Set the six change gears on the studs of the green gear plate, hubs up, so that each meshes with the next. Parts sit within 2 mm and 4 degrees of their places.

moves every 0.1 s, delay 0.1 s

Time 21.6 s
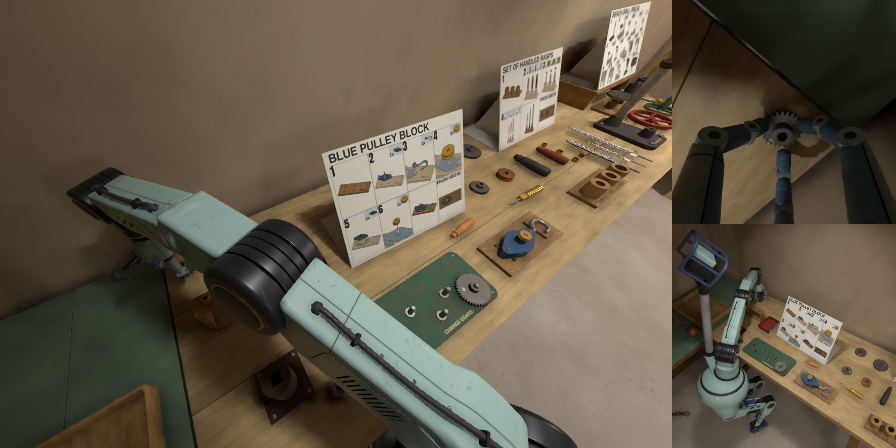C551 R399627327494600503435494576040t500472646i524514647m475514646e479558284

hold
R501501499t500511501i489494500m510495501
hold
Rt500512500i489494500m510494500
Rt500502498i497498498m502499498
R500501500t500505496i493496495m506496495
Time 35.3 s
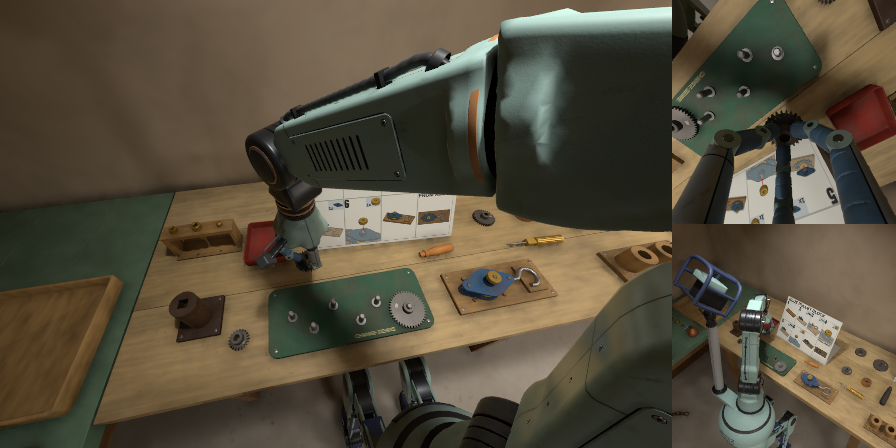C551 R483601317500600500449500586018t500485646i515508646m483509647e542505262

B499461533
B499463532
B499464531
B499465530
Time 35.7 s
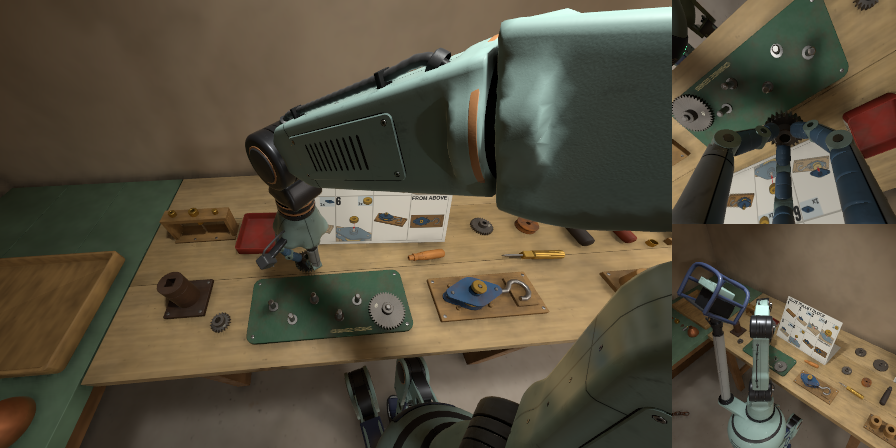C551 R483601317500600500449500586018t500485646i515508646m483509647e542505262

B498466529
B498467528
B499469526
Rt500518491m531486479 B499471524
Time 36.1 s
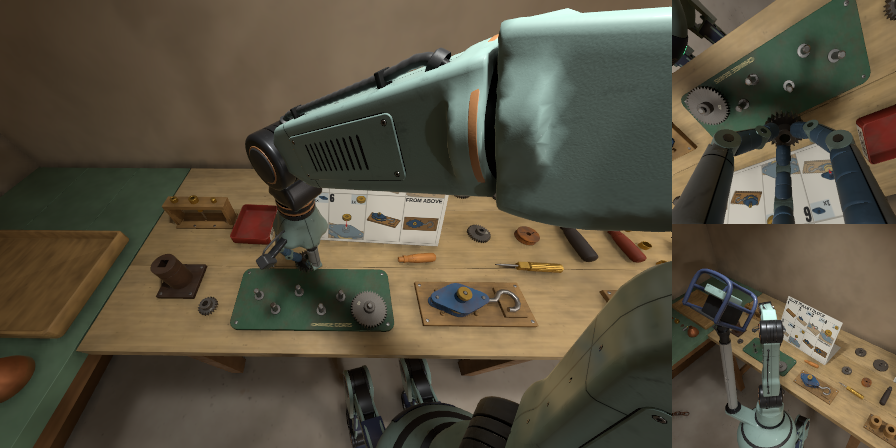C551 R483600317499600500449500586018t500485646i515508646m483509647e542505262

B499473523
B499475522
Ri473489483m530485479 B499477520
B499480517
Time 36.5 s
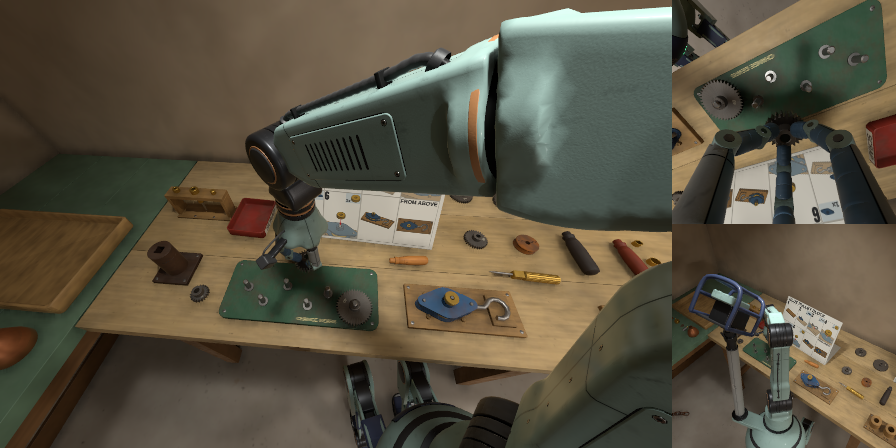C551 R483601317499600500449500586018t500485646i515509646m483510647e542505262

Rt500517491i474489484m529485480 B499483515
B499485513
B500488510
B500490508
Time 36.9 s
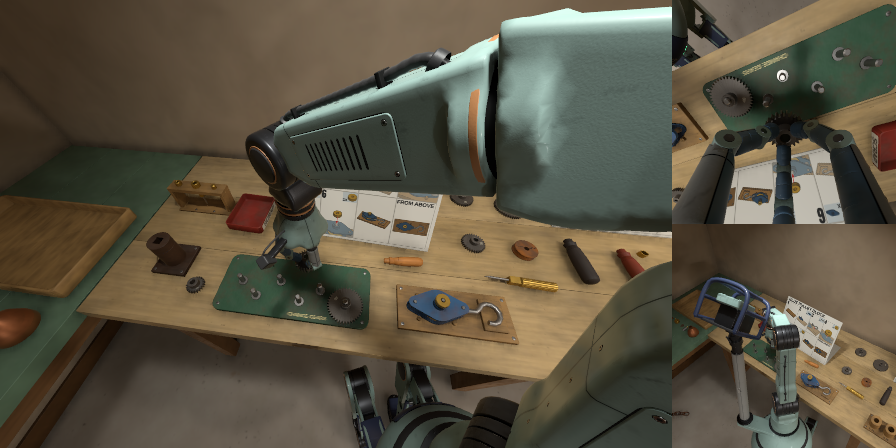C551 R483601317499600500449500586018t500485646i515509646m483509647e542505262

B500493506
Rt500516492m529486481 B499496504
hold
hold
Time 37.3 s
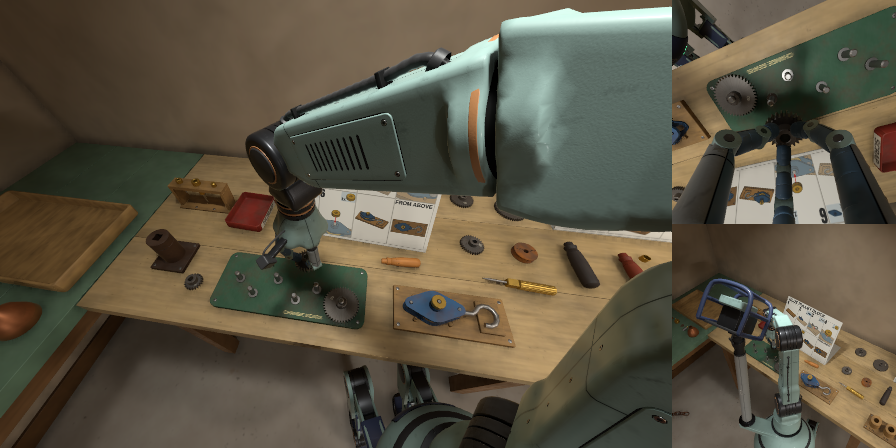C551 R483601317499600500449500586018t500485646i515508646m483510647e542505262

hold
Ri474490485
hold
hold
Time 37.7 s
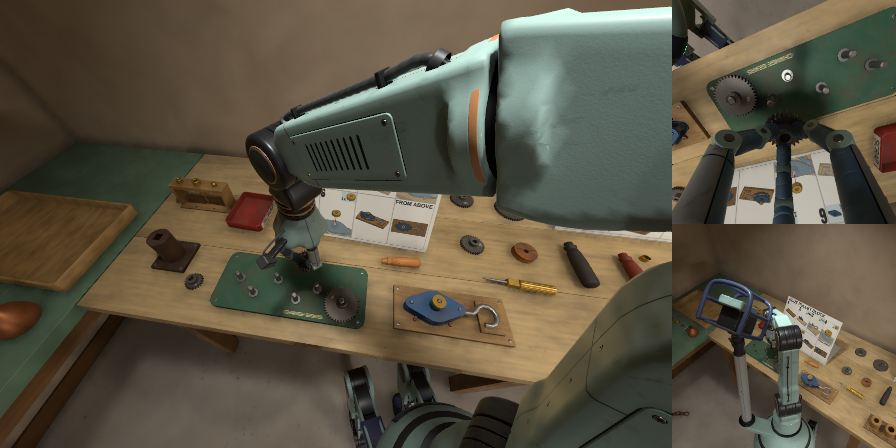C551 R483601317499600500449500586018t500485646i515509646m483510647e542505262

R497505494500502500500
R493511487501504500500t500515492m528486481
R489517481501505500500i475490485
R487521477501506499500
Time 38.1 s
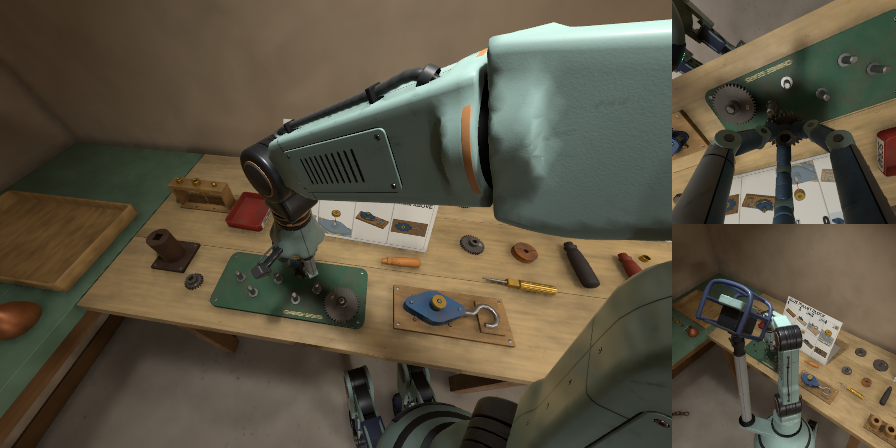C551 R480605312500600501453499589018t500485646i515509647m483510647e541505262

R488519480501506500500
R490513485501504500500
R494508490501502500500
R497505494500502500500
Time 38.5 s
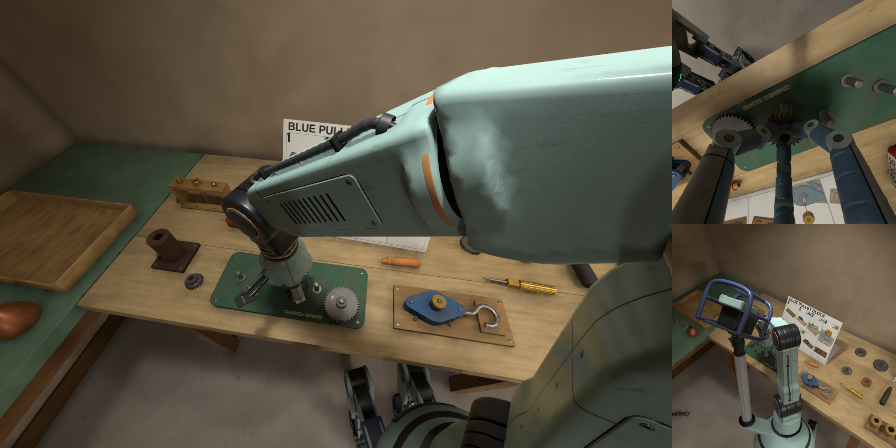C551 R476612305501600503459498591018t500485646i515509647m483510647e539505263

Ri474490484
hold
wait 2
R499500500
hold
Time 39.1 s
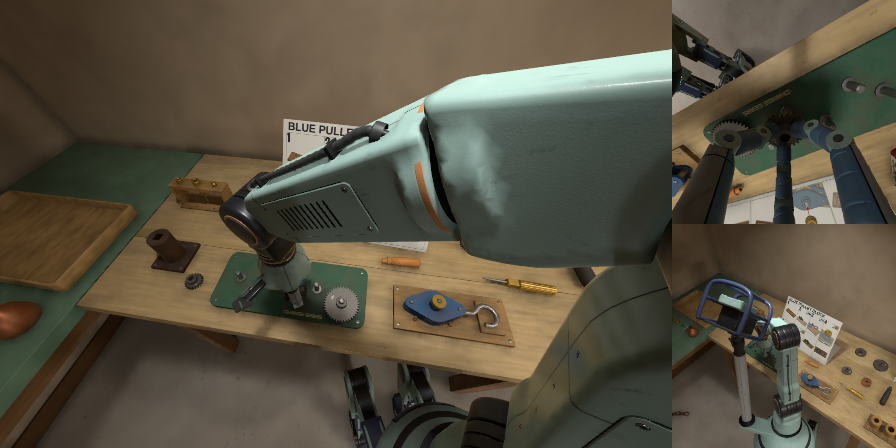C551 R476612304501600502460498592018t500485646i515509646m483510647e539505263

hold
hold
R498504500501500501500
R497509500501501502500
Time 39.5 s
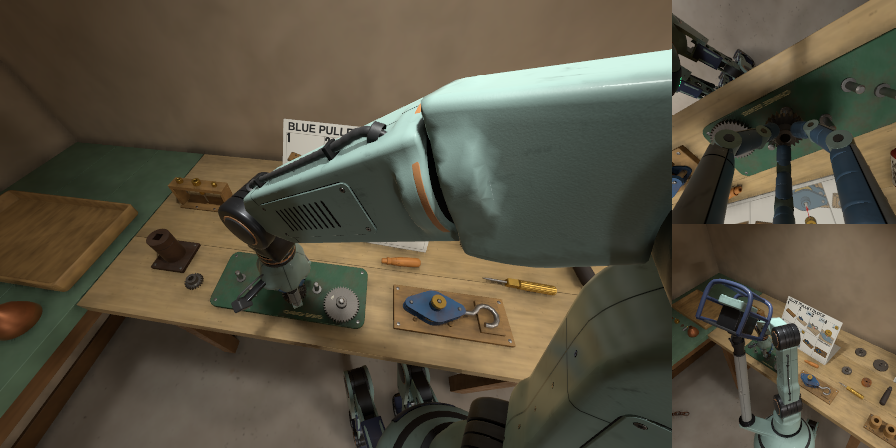C551 R475613304500600503460497592018t500485646i515509646m483510647e538506263

R498511499
R499512500500501501500
R500514500
R500515499
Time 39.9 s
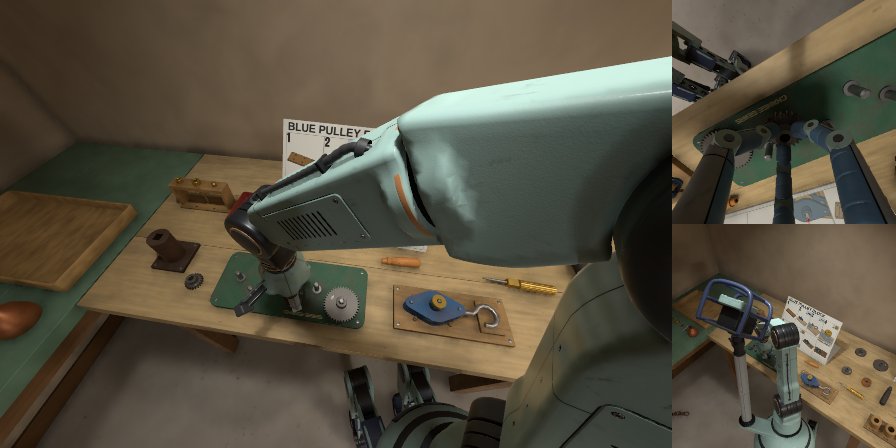C551 R475619304499600503462497592018t500485646i515509646m483509647e536507265

R499512500
R500508500
R500504500i474490484m530487480
hold
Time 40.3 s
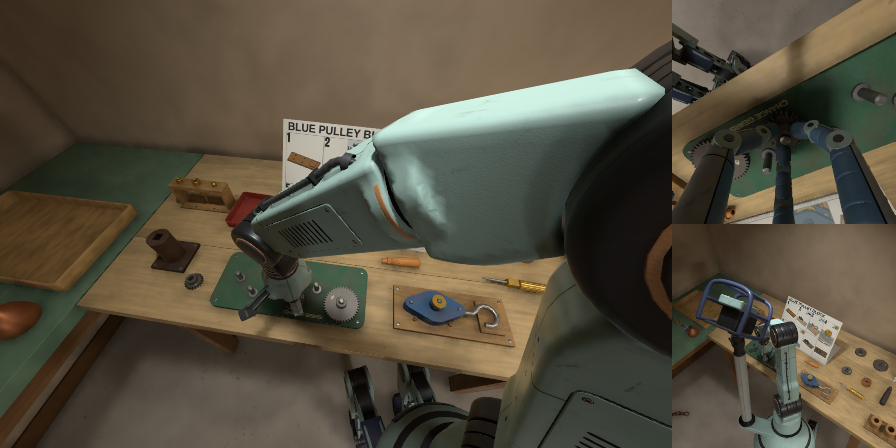C551 R475623304499600503462497592018t500485646i515509646m483509647e534507266

hold
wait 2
Rt500508497i486495494m516493492
Rt500501500i499500500m501500500
Rt500498500i502501500m498501500
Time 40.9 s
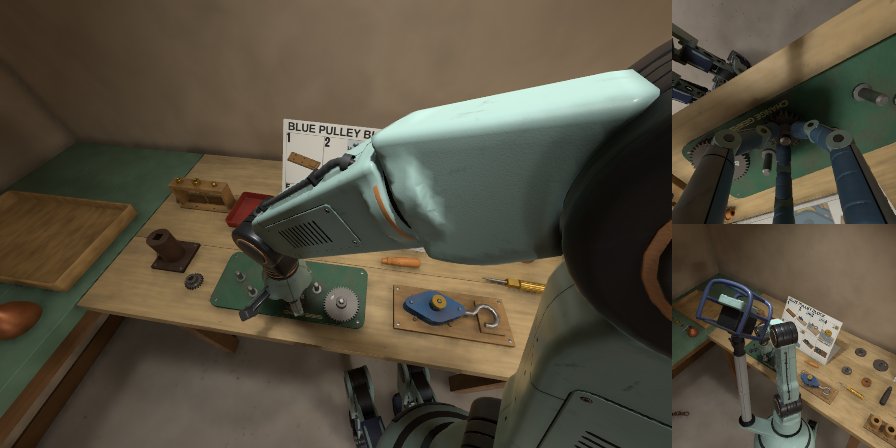C551 R475623304499600503462497592020t500484647i515509647m482510647e534507266

R500497500t500496500i503502500m497502500
R500488500t500489499i508505499m492505499
R503477500501500501500t500488499i508505499
R515470505502499504500t500492500i506503500m496502500
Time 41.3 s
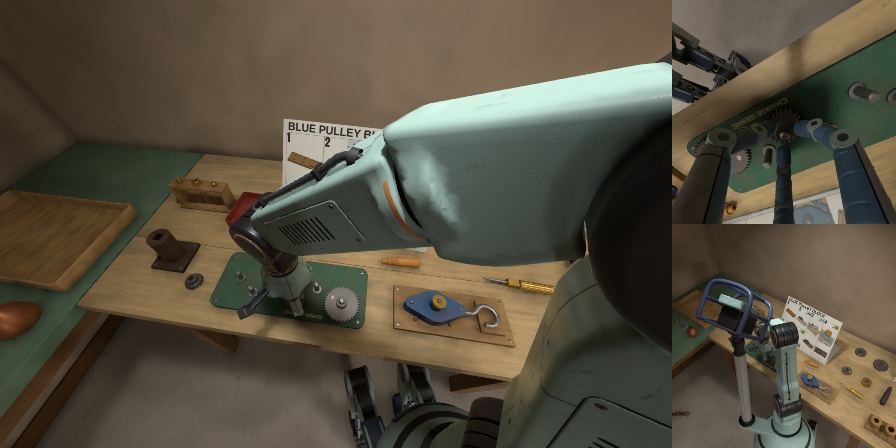C551 R475619304498600503462496592032t500477646i520512647m478513647e535507265

R530467510503499507500
R540472514504500509500
R544478515506500509500m501500500
R547484516507500506500
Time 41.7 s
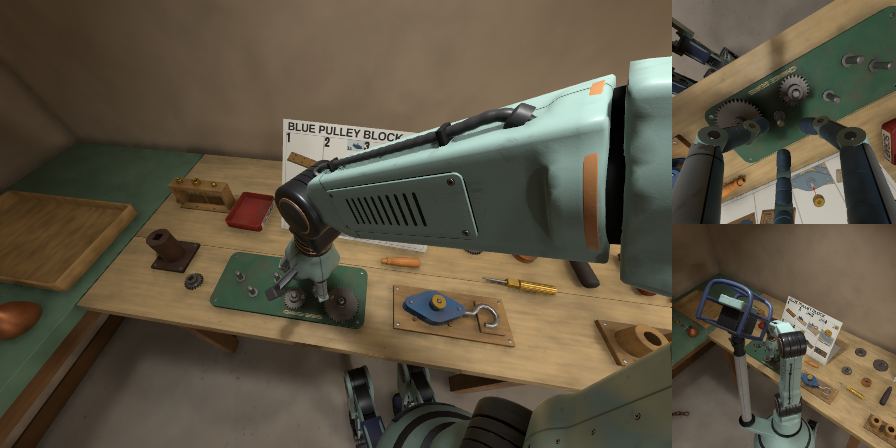C551 R491605310485598510462485591040t500472646i524514647m475514647e554502250

R549488516508500503500
R549492517509501499500
R548495516509502497500
R548498516508502495500
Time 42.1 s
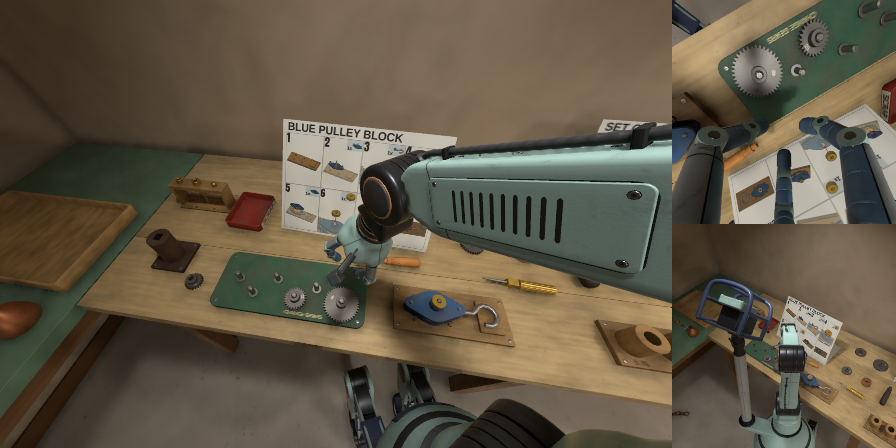C551 R512601317483596523463473589040t500472646i524514647m475514647e559501235

R550499517507502493500
R550500517506502492500
R549500518505502491500
R549499518503502491500
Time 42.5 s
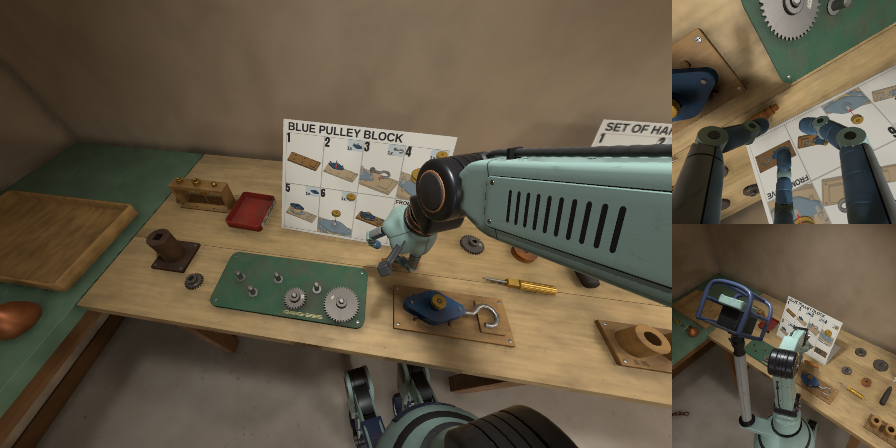C551 R531601324492595531463468587040t500472646i524514647m475514647e555501230

R549499518501502491500
R550500518499502491500
R549501518496502491500
R549503519494502492500
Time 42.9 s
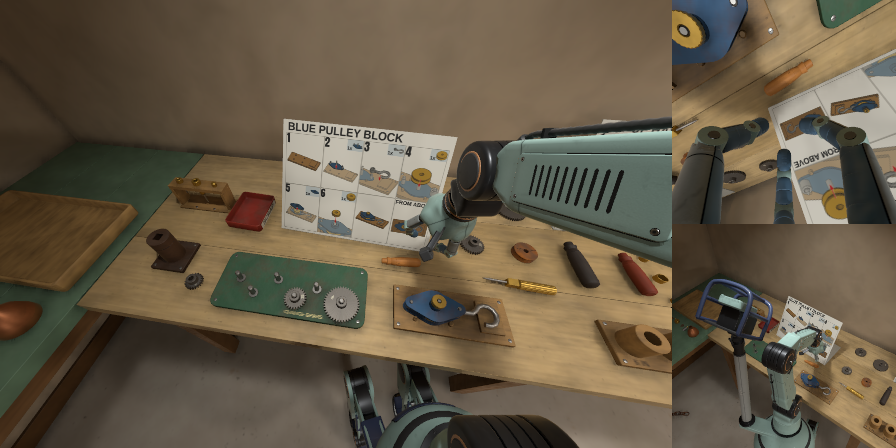C551 R553600331504595531461473588040t500472646i524514647m475514647e548501233

R549507519492501493500
R549512519491501496500
R547518518490501499500
R545524517489501503500
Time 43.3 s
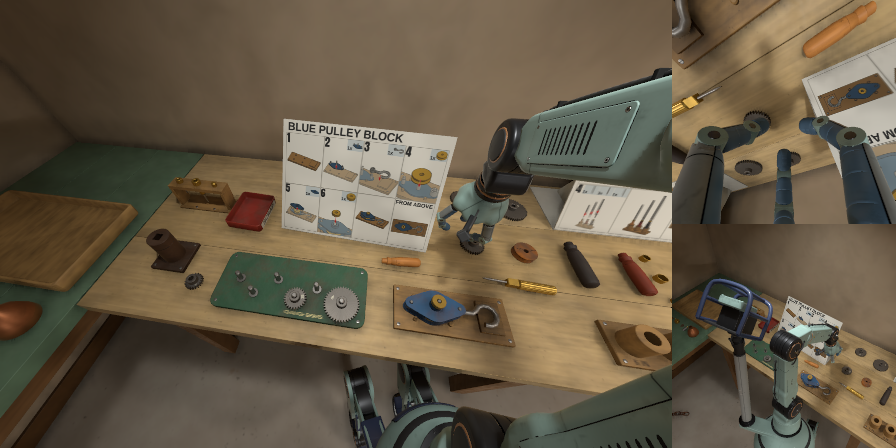C551 R577605340510598517461488591040t500472646i524514647m475514647e548503256

R543527516489500505500
R537527513491500505500
R527523509493500505500
R518516506495500503500
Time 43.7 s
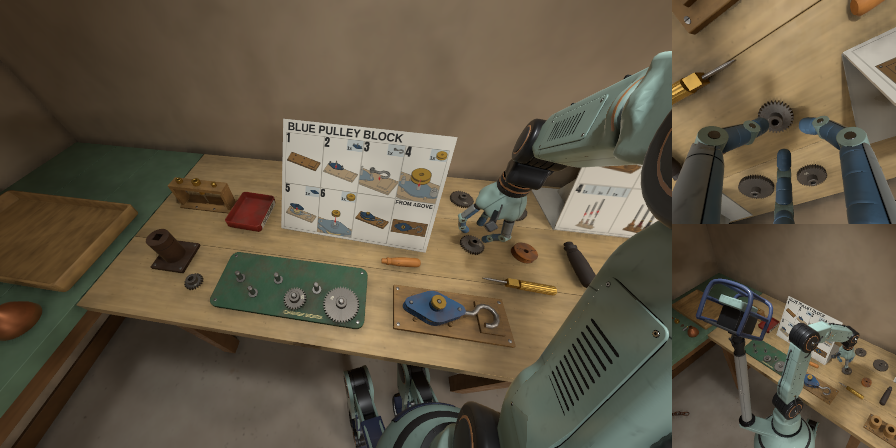C551 R593616345501600503461498592040t500472646i524514647m475514647e557510276

R510509504497500501500
R504504502
R501501500
hold
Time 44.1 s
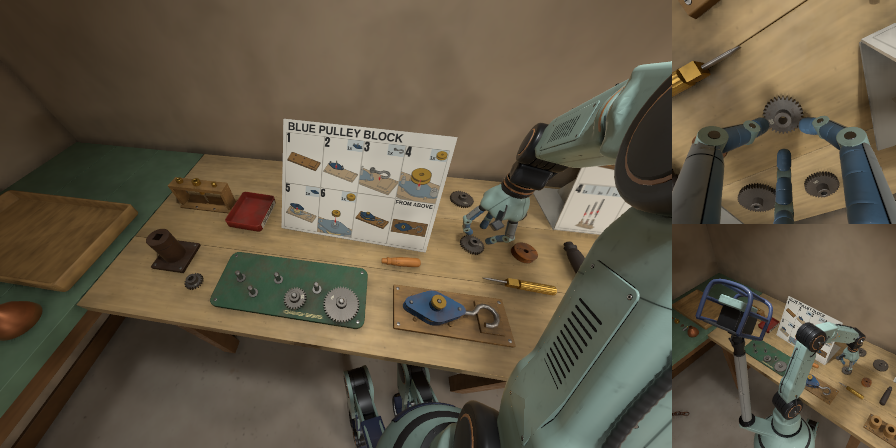C551 R596618346500600500461500592040t500472646i524514647m475514647e560512280

hold
hold
R499508499
R499516499
R500518499
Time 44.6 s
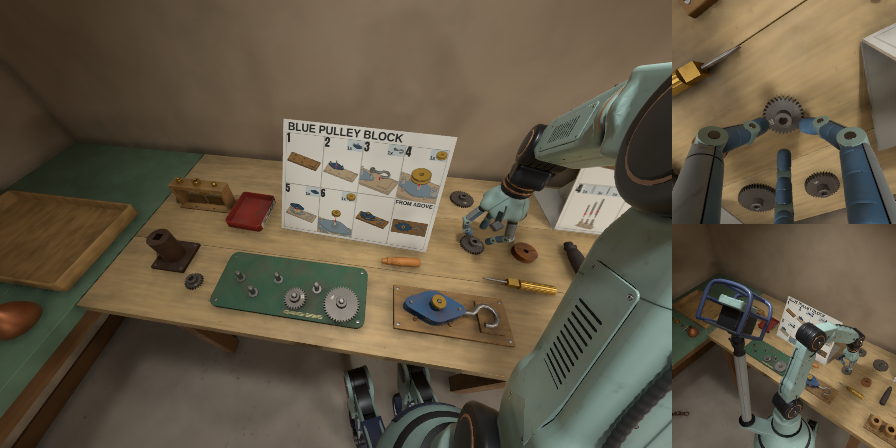C551 R596621346500600500461500592040t500472646i524514647m475514647e560513281

R500516499
R500512499
R500508500
hold
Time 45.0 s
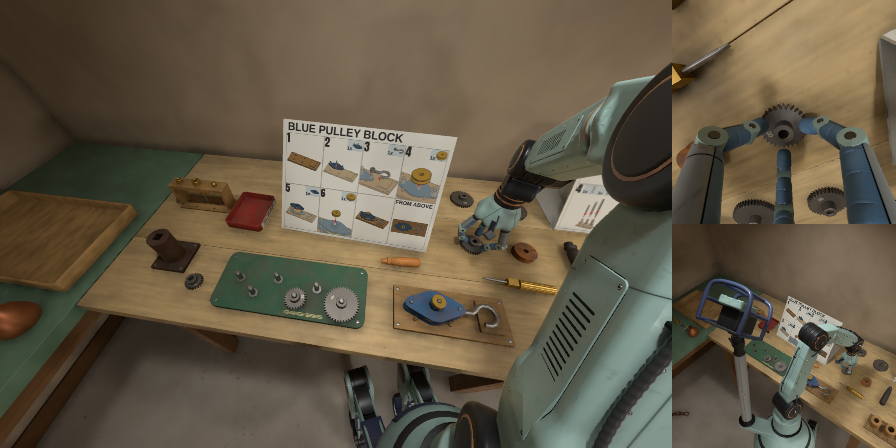C551 R596627345500600500462500592040t500472646i524514647m475514647e561514284

R500501500
hold
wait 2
Rt500511500i490494500m511494500
hold
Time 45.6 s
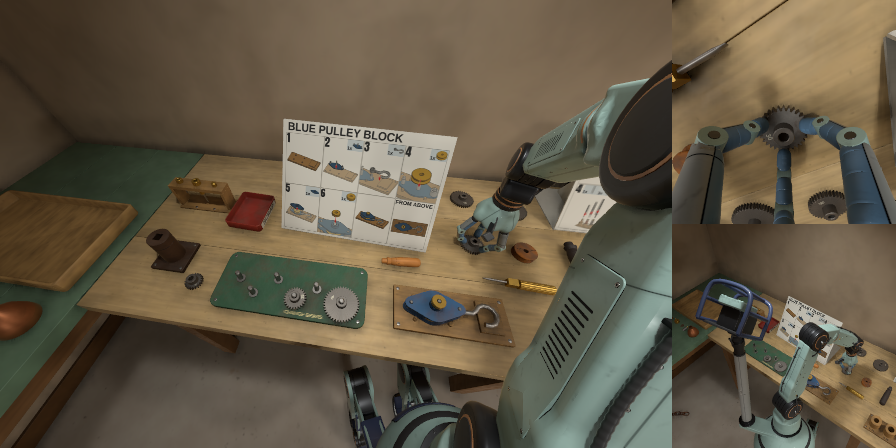C551 R596628345500600500461500592040t500472646i524514647m476514647e561514284

Rt500512500i489493500m511493500
Rt500503498i494497497m506496497
Rt500512493i484490490m515491490
Rt500521487i474484480m526485480
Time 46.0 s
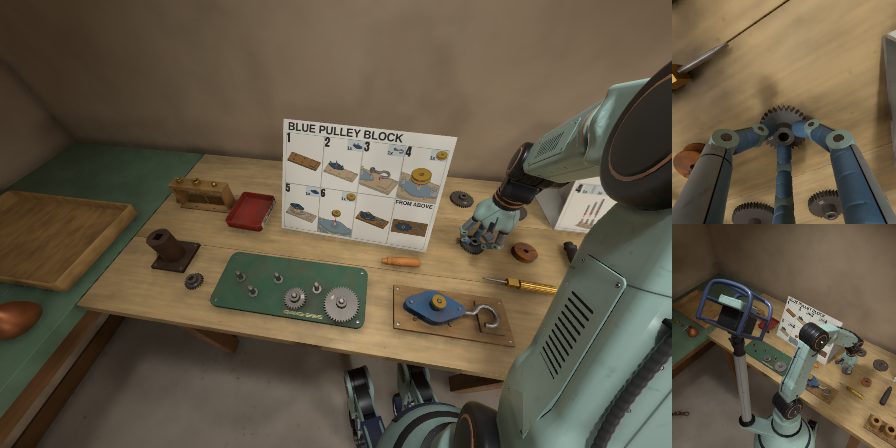C551 R596628345500600500461500592020t500481646i516509646m485509646e561514284

R500497500t500524486i472483478m528484478
R500492500t500524486i471483477m529484478
R500485500
R500478500t500524486
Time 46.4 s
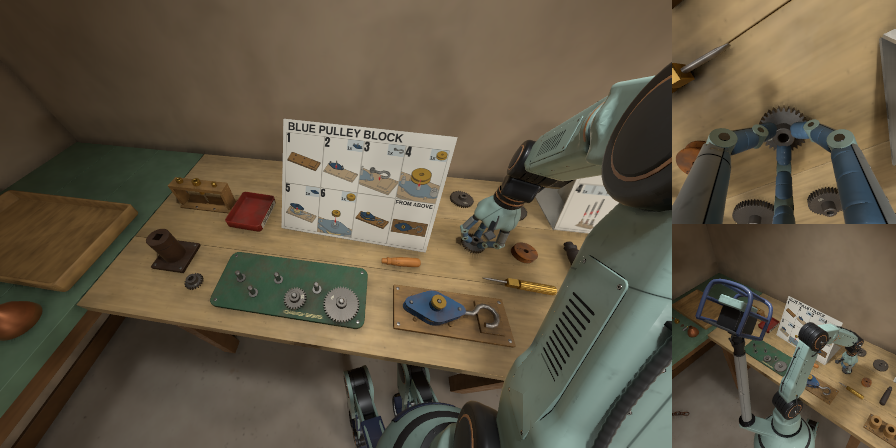C551 R596624345500600500461500592018t500482645i515508645m486508645e561513282

R500477500
R500483500
R500491500
hold
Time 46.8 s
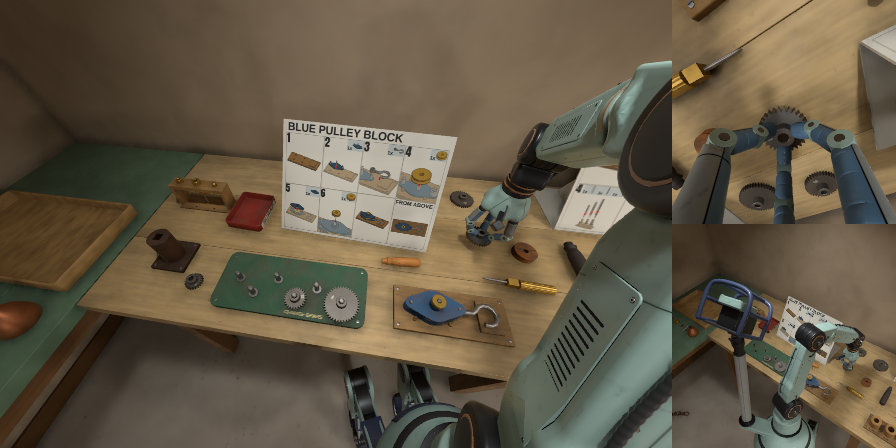C551 R596617345500600501461500592018t500482645i515509645m486508645e559511279

hold
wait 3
R491491497
R480482493
R469475488499499500500
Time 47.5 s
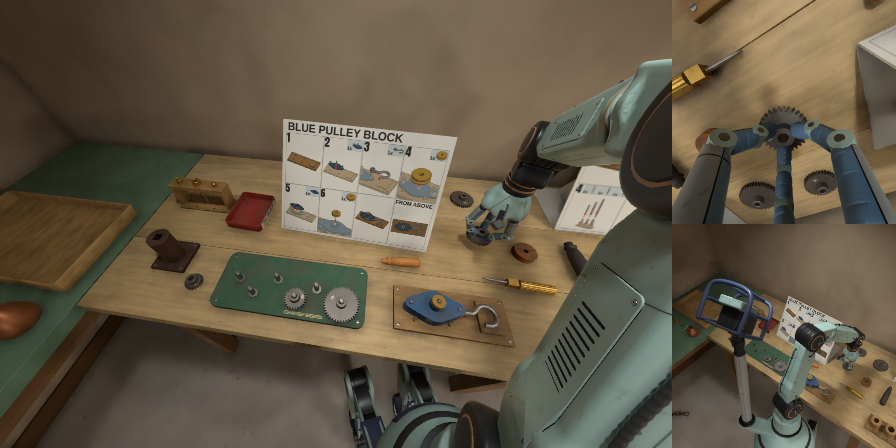C551 R593615344500600500462500592018t500482645i515509645m486508645e556509275

R463472486
R459473485
R454476484
R452483484500499501500
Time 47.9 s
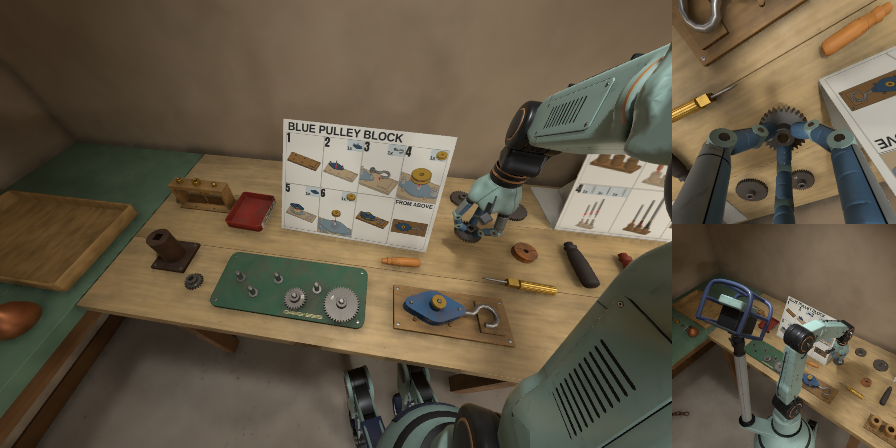C551 R576603338500600500461500592018t500482645i515509645m486508645e549504262

R451490484499499501500
R450494484499499501500
R449496484i471482478m528483479
R448498484500499501500
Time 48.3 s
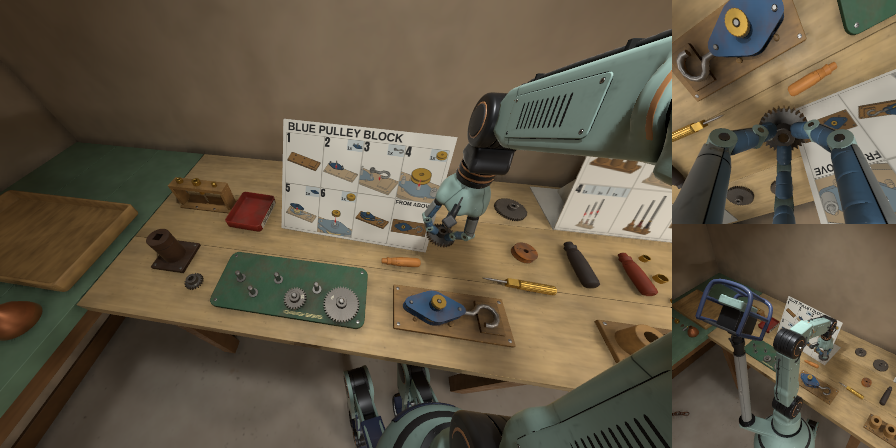C551 R554599331500600500460501591018t500482645i515508645m486508645e548502251

R448499484499498501500
R448499485
R448499485
R449501484500499501500
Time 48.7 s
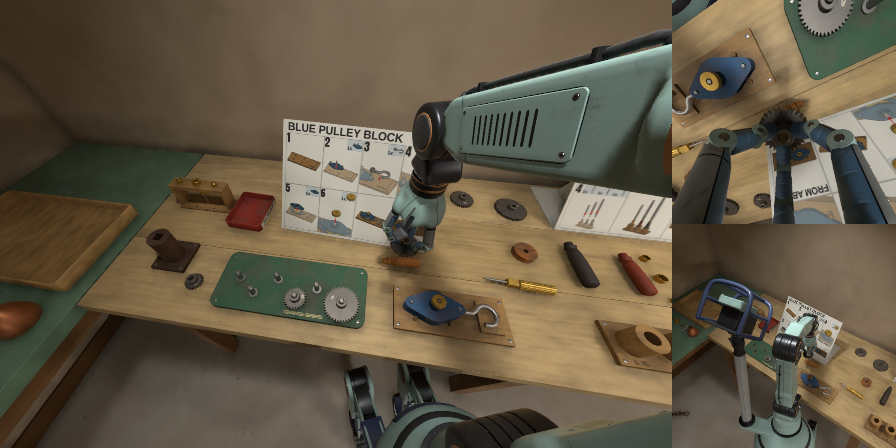C551 R532599324500600499458501591018t500482645i515508645m486508645e550502248

R449503484
R449506485499499501500
R449511486499499502500
R452518486
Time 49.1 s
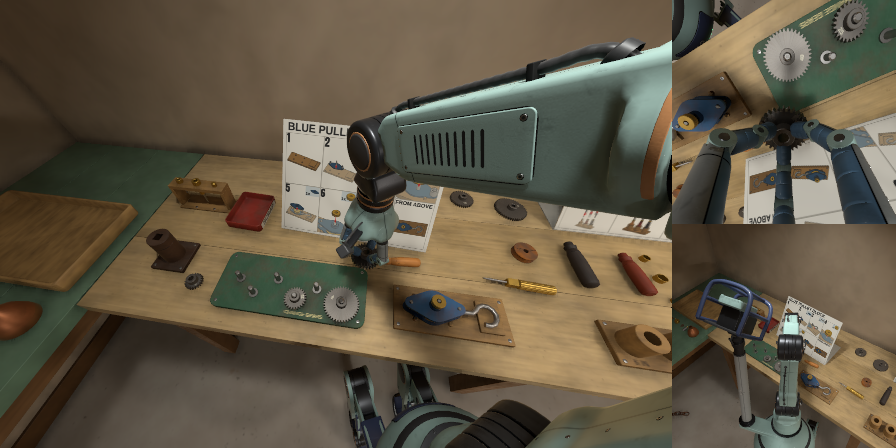C551 R509601318501600499457501590018t500482645i515508645m486508645e550502253

R455523486499499501500
R462524489
R470522492500499501500
R480516494
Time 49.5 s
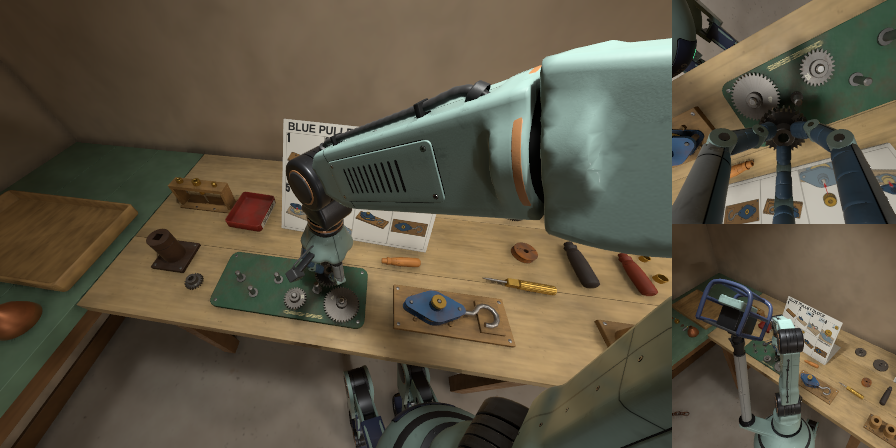C551 R492611313500600498456502590018t500482645i515508645m486508645e543504261

R489509496
R495503498
hold
R500500500
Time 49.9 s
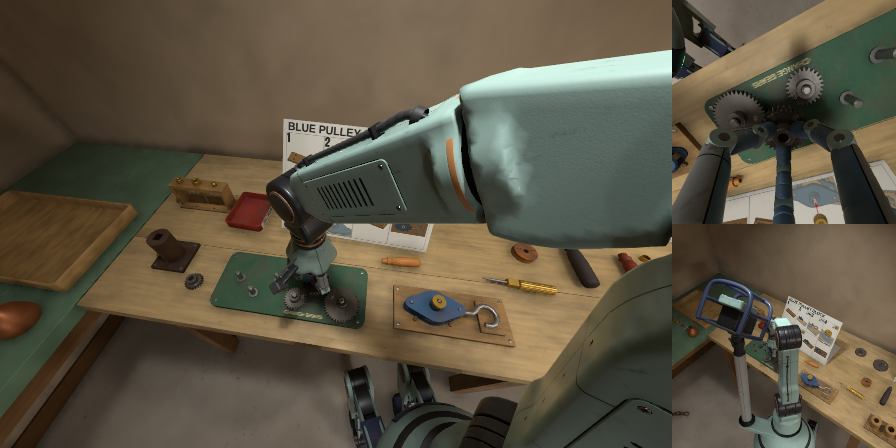C551 R487614311500600498455501589018t500482645i515508645m486508645e541505263

R501500500500500501500
hold
R500499500
hold
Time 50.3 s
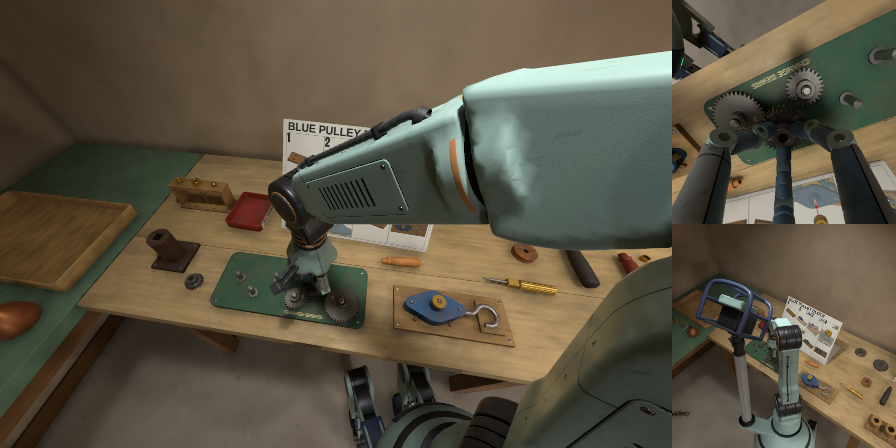C551 R487614311499600498455501589018t500482645i515508645m486508645e542505263

hold
R500504501500499500500
R499508501500498499500t500525485i471482477
R499512501
R500513501
